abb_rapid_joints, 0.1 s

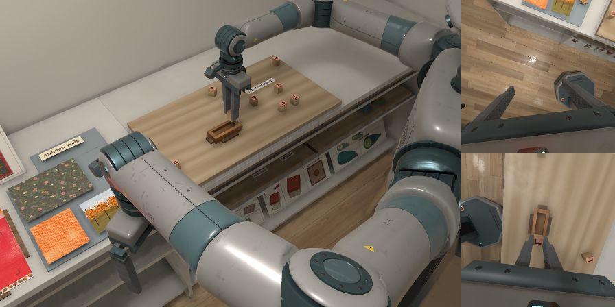R joints 84 31 -86 95 -95 91 2, 631 -138 97, 0 0 -100, 89 -45 0, 25. L joints -19 121 19 108 117 -79 26, 491 485 289, 0 0 -100, 0 -100 0, 128. Torso joints 674. Camera 182 791 996, 30 -62 -73, -90 -43 -1
T_ROB_R: MoveAbsJ [84.3,30.6,-86.2,95.4,-94.9,91.2,1.6], vmax, fine, tool0;
T_ROB_R: g_MoveTo 24.8;
T_ROB_L: MoveAbsJ [-18.7,120.9,19.3,107.8,117.3,-79.4,25.6], vmax, fine, tool0;
T_ROB_L: g_MoveTo 128.0;
Set_torso [673.8];

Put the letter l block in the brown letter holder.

T_ROB_R: MoveAbsJ [84.1,30.5,-86.3,95.3,-95.0,91.0,1.5], vmax, fine, tool0;
T_ROB_R: g_MoveTo 15.0;
